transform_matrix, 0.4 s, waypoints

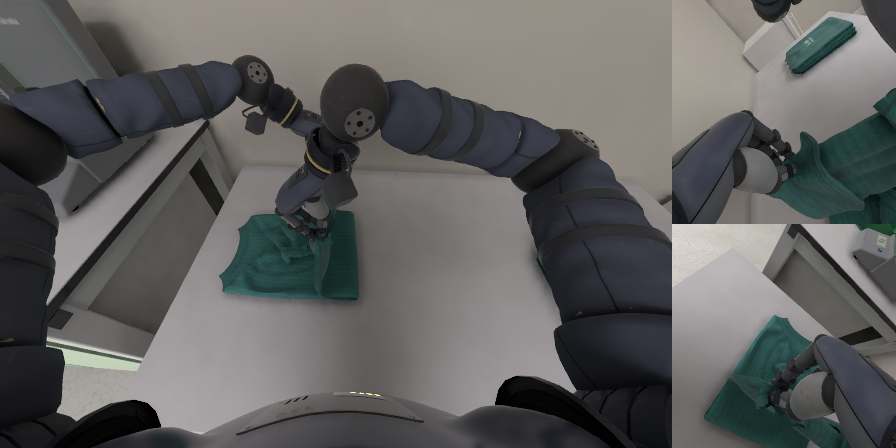R 364 23 223, -2 -23 -97, 9 97 -23, 0, tips 16 35 125, 22 50 126, 9 51 126, -12 47 122, -28 49 109. L 540 -16 221, -1 -16 -99, 7 98 -17, 0, tips 16 -39 124, 22 -54 126, 2 -52 126, -13 -47 121, -27 -49 109. Base. Head -3 52. Camera 126 -4 546, 62 -3 -78, -5 -100 0
right matrix: -0.996 0.088 -0.019 0.364 0.090 0.970 -0.226 0.023 -0.002 -0.227 -0.974 0.223; gripper: 0.000; thumb: 0.016 0.035 0.125; index: 0.022 0.050 0.126; middle: 0.009 0.051 0.126; ring: -0.012 0.047 0.122; little: -0.028 0.049 0.109
left matrix: -0.998 0.067 -0.013 0.540 0.068 0.984 -0.165 -0.016 0.002 -0.165 -0.986 0.221; gripper: 0.000; thumb: 0.016 -0.039 0.124; index: 0.022 -0.054 0.126; middle: 0.002 -0.052 0.126; ring: -0.013 -0.047 0.121; little: -0.027 -0.049 0.109
base: 0.000 0.000 0.000
head: -0.051 0.900

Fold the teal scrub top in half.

right matrix: -0.995 0.098 -0.021 0.362 0.101 0.972 -0.212 -0.008 0.000 -0.213 -0.977 0.236; thumb: 0.019 0.071 0.108; index: 0.018 0.029 0.116; middle: 0.005 0.039 0.120
left matrix: -0.999 0.054 -0.006 0.538 0.054 0.986 -0.156 -0.047 -0.003 -0.156 -0.988 0.232; thumb: 0.019 -0.072 0.108; index: 0.020 -0.035 0.117; middle: 0.005 -0.041 0.121; little: -0.027 -0.050 0.109
head: -0.052 0.900
